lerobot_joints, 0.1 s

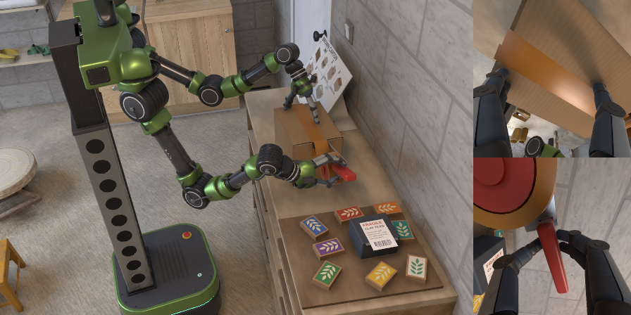R joints 44 19 116 20 -89 -37, 608 -557 237, 100 -9 -3, 6 24 97, 16, tips 0 -19 145, 12 13 145, -12 16 146. L joints -31 55 71 21 -91 153, 648 -172 207, 0 0 -100, 41 -91 0, 126, tips 0 76 146, 12 -74 146, -12 -74 147. Torso joints 541. Base. Camera 24 -1567 1193, 19 77 -61, 95 -30 -8
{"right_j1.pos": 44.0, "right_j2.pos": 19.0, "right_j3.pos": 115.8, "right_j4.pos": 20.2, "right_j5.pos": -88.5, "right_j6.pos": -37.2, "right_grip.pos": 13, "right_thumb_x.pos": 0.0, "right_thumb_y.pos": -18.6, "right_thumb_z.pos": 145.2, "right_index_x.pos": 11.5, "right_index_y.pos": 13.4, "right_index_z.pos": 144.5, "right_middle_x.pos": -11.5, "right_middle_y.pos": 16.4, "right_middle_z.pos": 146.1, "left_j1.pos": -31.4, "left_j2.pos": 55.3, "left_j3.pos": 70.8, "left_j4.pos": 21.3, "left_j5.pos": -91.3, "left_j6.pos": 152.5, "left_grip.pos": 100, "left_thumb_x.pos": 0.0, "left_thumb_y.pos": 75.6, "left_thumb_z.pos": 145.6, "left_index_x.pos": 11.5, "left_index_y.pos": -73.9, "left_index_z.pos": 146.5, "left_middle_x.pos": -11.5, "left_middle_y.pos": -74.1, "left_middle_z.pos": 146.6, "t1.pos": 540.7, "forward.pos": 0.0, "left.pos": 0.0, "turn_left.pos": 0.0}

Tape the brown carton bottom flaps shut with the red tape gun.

{"right_j1.pos": 40.2, "right_j2.pos": 21.3, "right_j3.pos": 122.3, "right_j4.pos": 9.8, "right_j5.pos": -88.9, "right_j6.pos": -44.4, "right_grip.pos": 1, "right_thumb_x.pos": 0.0, "right_thumb_y.pos": 3.0, "right_thumb_z.pos": 135.5, "right_index_x.pos": 11.5, "right_index_y.pos": 1.4, "right_index_z.pos": 139.5, "right_middle_x.pos": -11.5, "right_middle_y.pos": 0.0, "right_middle_z.pos": 139.4, "left_j1.pos": -31.4, "left_j2.pos": 55.0, "left_j3.pos": 70.5, "left_j4.pos": 21.5, "left_j5.pos": -91.0, "left_j6.pos": 152.3, "left_grip.pos": 100, "left_thumb_x.pos": 0.0, "left_thumb_y.pos": 75.4, "left_thumb_z.pos": 145.6, "left_index_x.pos": 11.5, "left_index_y.pos": -70.0, "left_index_z.pos": 147.8, "left_middle_x.pos": -11.5, "left_middle_y.pos": -71.1, "left_middle_z.pos": 147.9, "t1.pos": 540.4, "forward.pos": 0.0, "left.pos": -0.1, "turn_left.pos": 0.0}
